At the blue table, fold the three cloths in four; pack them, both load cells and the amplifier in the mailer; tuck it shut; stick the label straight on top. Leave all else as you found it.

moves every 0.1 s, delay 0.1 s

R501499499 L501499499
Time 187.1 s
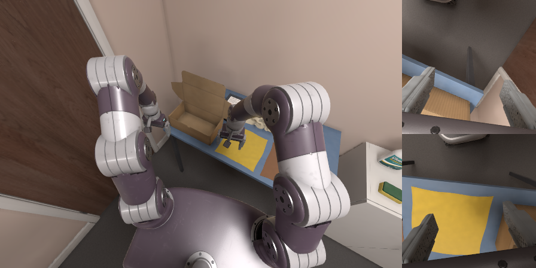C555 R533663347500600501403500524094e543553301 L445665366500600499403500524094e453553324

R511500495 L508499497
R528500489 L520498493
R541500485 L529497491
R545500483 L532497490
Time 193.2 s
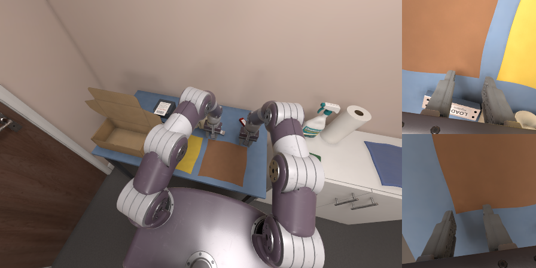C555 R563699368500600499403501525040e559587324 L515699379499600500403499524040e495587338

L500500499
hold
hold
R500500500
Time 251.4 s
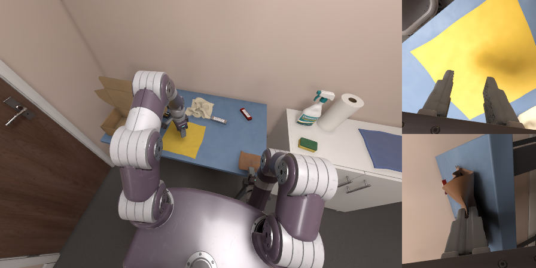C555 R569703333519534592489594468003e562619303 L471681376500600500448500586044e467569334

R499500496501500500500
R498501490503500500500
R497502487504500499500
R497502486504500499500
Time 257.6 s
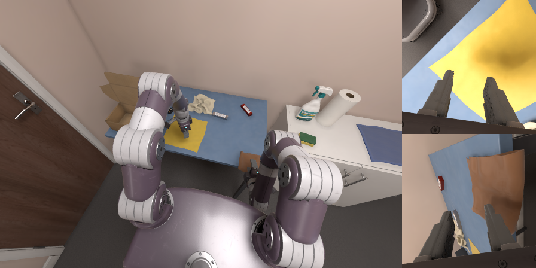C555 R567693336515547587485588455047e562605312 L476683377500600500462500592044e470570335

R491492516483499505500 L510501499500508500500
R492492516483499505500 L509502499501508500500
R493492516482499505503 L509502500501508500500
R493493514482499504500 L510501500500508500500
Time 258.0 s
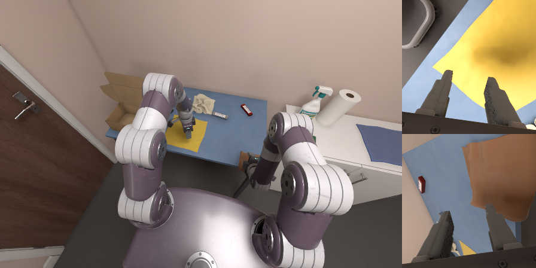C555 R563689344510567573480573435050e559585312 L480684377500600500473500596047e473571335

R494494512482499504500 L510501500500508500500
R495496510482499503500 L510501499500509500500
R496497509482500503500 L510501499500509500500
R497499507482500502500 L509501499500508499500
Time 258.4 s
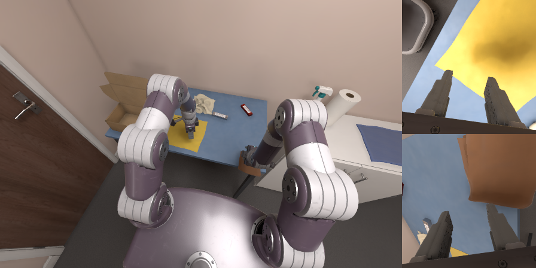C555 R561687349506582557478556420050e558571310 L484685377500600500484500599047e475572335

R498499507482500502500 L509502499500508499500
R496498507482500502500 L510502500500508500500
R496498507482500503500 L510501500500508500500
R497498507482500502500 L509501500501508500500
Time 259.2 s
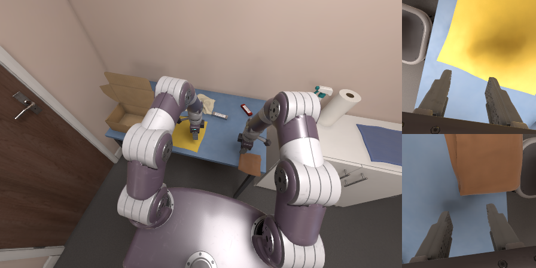C555 R555686357501600509476509403050e555569315 L492687377500600500510500600050e479575336

R461501517495500501500 L509501500500508500500
R461502517496500500500 L509501499500508500500
R463502516496500500500 L509502499500508500500
R477501510 L506501499
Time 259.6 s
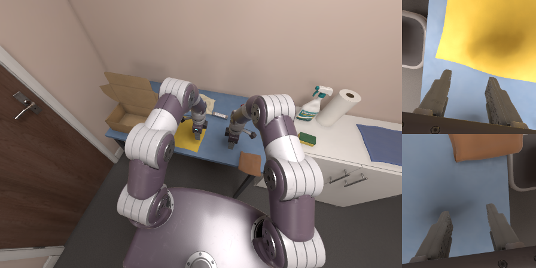C555 R540687364501600501476501403050e546575319 L496688377499600500521500598050e482576336

R491500503 L502500499500502499500
hold
hold
hold
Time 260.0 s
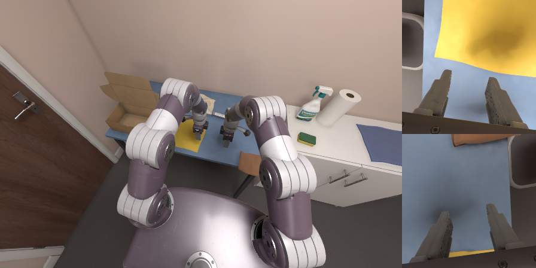C555 R535688366500600500476500403050e542578320 L497688377500600500524500597050e483577336

hold
R501499500
hold
R501499499
hold
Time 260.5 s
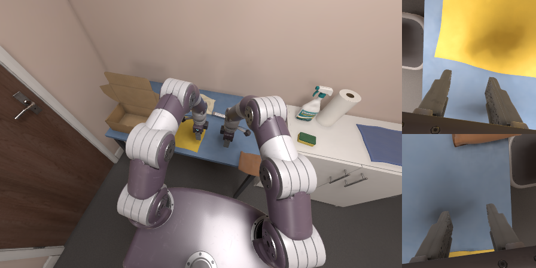C555 R536688366500600500476500403050e542578320 L497688377500600500524500597050e483577336

hold
hold
B500504500
B502514500
B504528500
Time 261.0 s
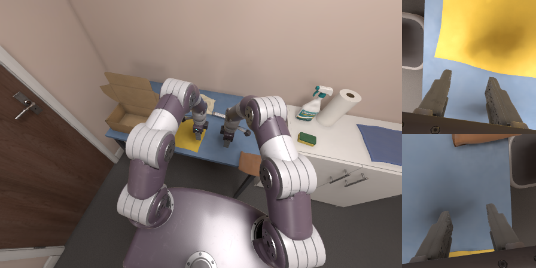C555 R535688367500600500476500403050e542578321 L497688377500600500524500597050e482577336

L497500500500500500500 B506543500
L495500501 B507554500
B508560501
B508561501
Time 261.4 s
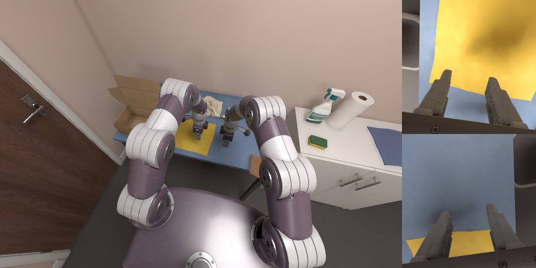C555 R535688367500600500476500403050e545578319 L496688377500600500524500597050e485577335

B508557500
B507549500
B505538500
B503524501
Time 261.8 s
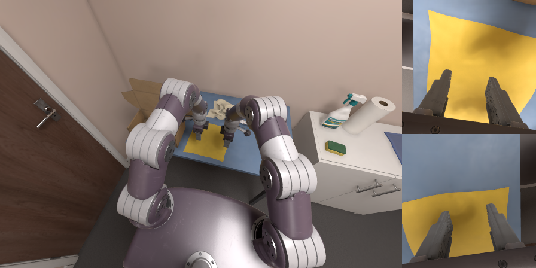C556 R537688366501600500476500403050e546578319 L498688377500600500524500597050e486576334

hold
hold
hold
hold
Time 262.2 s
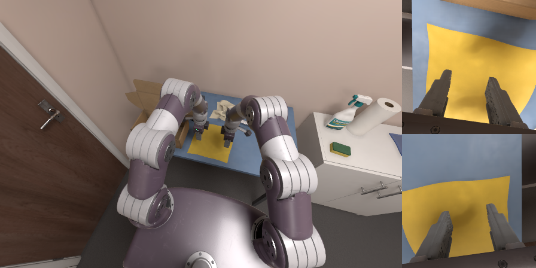C555 R536688366500600500476500403050e543578320 L498688377500600500524500597050e483576335

hold
hold
hold
hold
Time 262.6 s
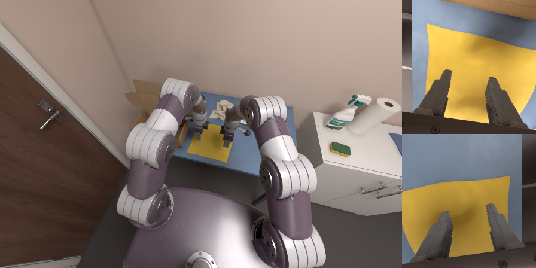C555 R536688366500600500476500403050e543578320 L497688377500600500524500597050e483576335

R501507504 L502507504
R501516511 L503516509
R501521514 L502521513
R501520514 L502520513
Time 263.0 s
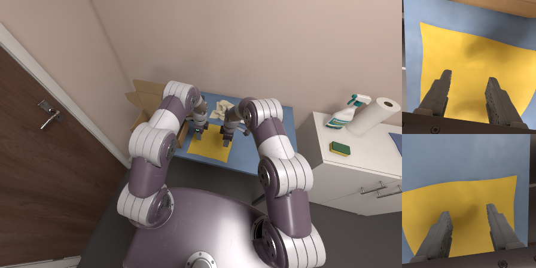C555 R536692370500600500476500403050e542582323 L498693380500600499524501597050e483580338

R500520512 L502520511501500500500
R500521510 L502521509
R500522508 L502521508
R501522508 L501521508
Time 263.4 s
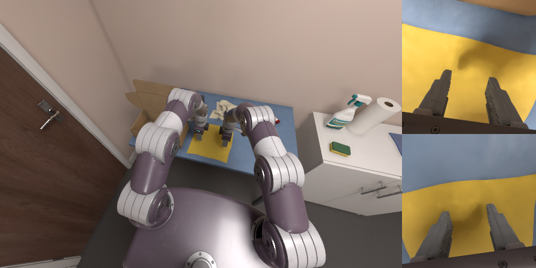C555 R536701375500600500476500403050e542593326 L498702385500600500524500597050e484590342

R500517505 L501517505
R500512501 L500512501
R500508499 L500507499
R500506498 L500505498
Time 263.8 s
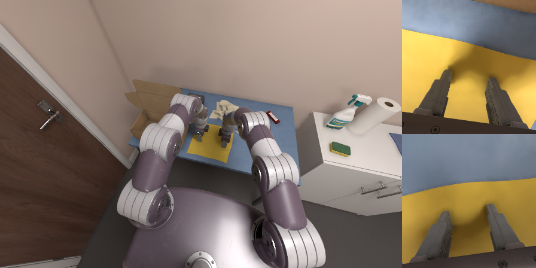C555 R536708376500600500476500403050e542601327 L499709386500600500524500597050e485597343

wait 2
L500500500
hold
L500500499
hold
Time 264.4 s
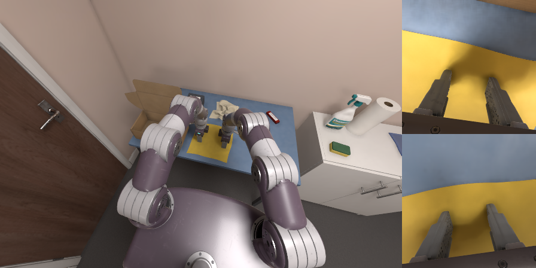C555 R536709377500600500476501403050e542602328 L499710387500600500524500597050e485599344

R500501498500500500490 L500500499500500500490
R500501498500500500490 L500500499500500500490
hold
R500501498499500500503 L500500499501500500503
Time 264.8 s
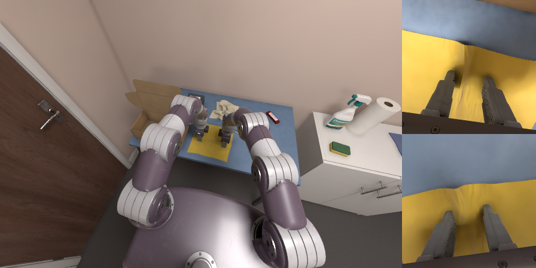C555 R536709377500600501476501403040e542602328 L499710387500600500524500597040e485599344

R500501498499500500495 L500500499501500500495
L500500499500500500490
hold
L500500499500500500504
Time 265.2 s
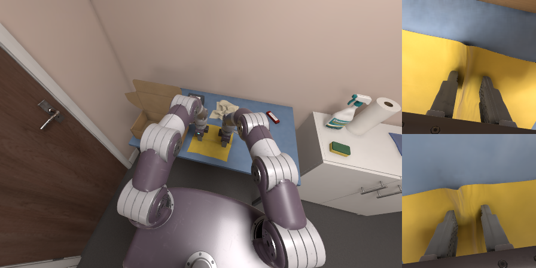C555 R536709377500600500476500403035e542602328 L499710387500600500524500597033e485599344

hold
R501501498500500500492 L500500499500500500490
L500500499500500500490
hold
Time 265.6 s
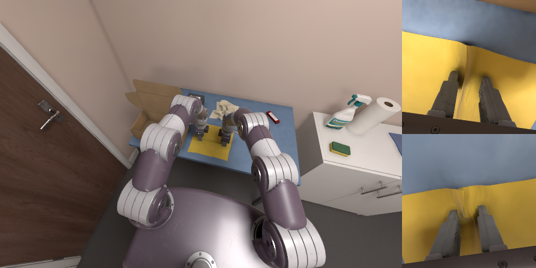C555 R536709377500600500476500403027e542602328 L499710387500600500524500597032e485599344

R500501498 L500500499500500500504
R500501498500500500494 L500500499500500500495
L500500499500500500490
hold
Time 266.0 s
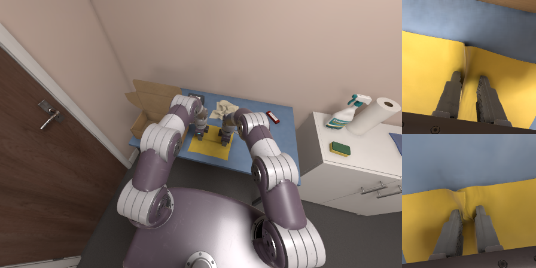C555 R536709377500600501476501403022e542602328 L499710387500600500524500597020e485599344

L500500499501500500503
R501501498499500500493 L500500499501500500495
hold
hold
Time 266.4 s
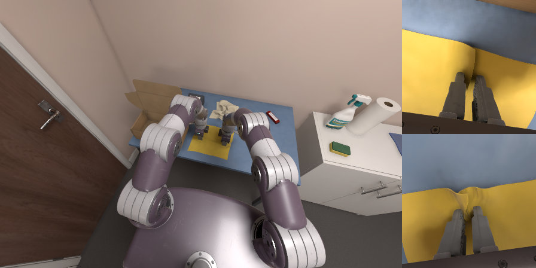C555 R536709377500600500476500403015e543602328 L499710387500600501524499597015e485599344

R500501498
R500501498500500500494 L500500499500500500493
hold
L500500499500500500503
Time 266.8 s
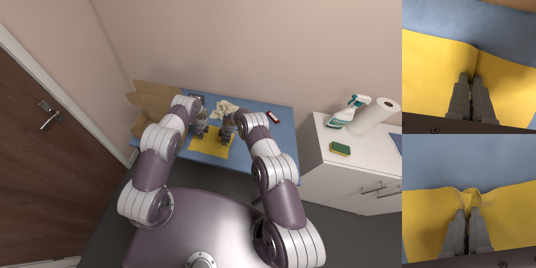C555 R536709377500600500476500403009e542602328 L499710387500600500524500597007e485599344

hold
L500500499500500500495
L500499499500500500495
hold
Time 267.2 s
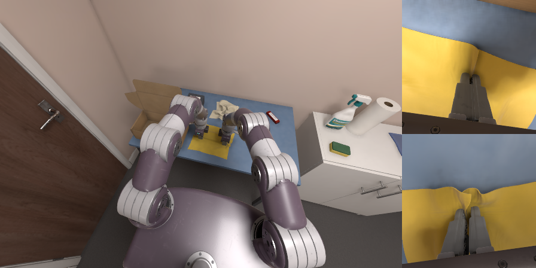C555 R536709377500600500476500403009e542602328 L499710387500600500524500597002e485599344

hold
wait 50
L501498501500500500508
L501497502500500500517
L501497503
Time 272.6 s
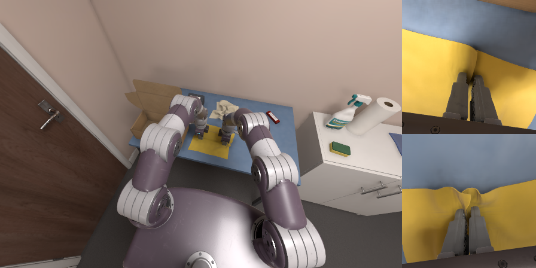C555 R536709377500600500476500403009e542602328 L499709387500600500524500597019e485599344

L501497504500500501508
L501498505499500501500
L501499504
L501500502499500500500
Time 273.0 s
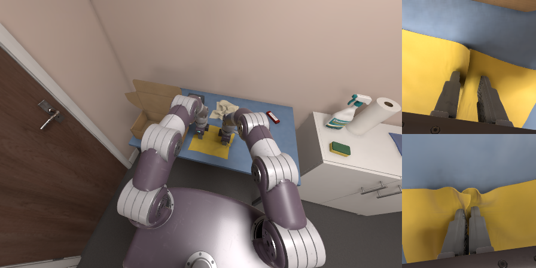C555 R536709377500600500476500403009e542602328 L499709389499600499524501597027e485599345

L501501500499500500500
L500503499
L500503499
L500501499
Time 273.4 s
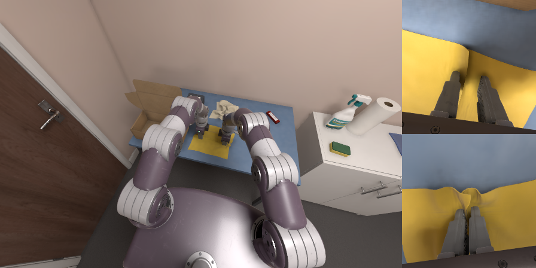C555 R536709377500600500476500403009e542602328 L499710390499600498524502597027e485601345

L500501497500500500490
L500501497500500500490
L499501496500500500496
L499501495
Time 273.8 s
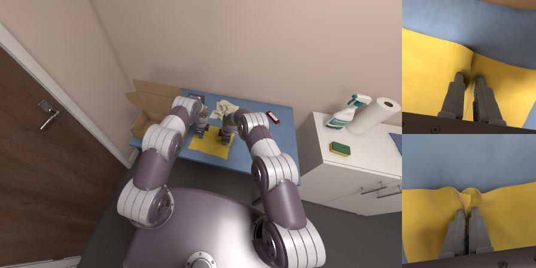C555 R536709377500600500476500403009e542602328 L499710389500600499524502597017e485601345

L499501494499500501495
L499501494500500501500
L499501495500500500495
L499501495
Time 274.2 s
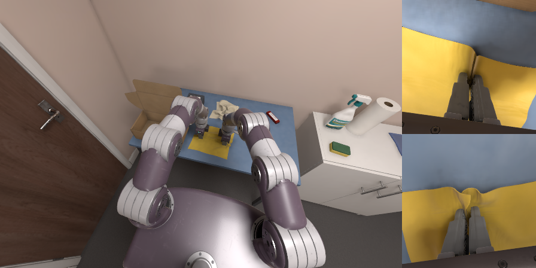C555 R536709377500600500476500403009e542602328 L499710388499600499524502597009e485600345

L499500496501500500500
hold
L500500497501500500500
L500500498500500500490
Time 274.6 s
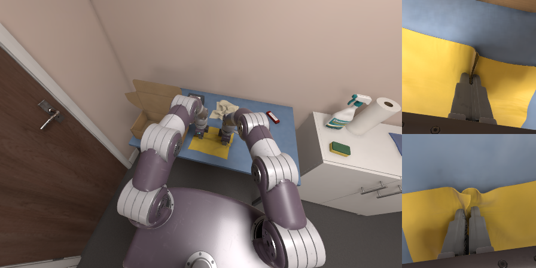C555 R536709377500600500476500403009e542602328 L499710387499600500524500597003e485599344

hold
hold
R503488498 L502487497
R505475498 L504474496
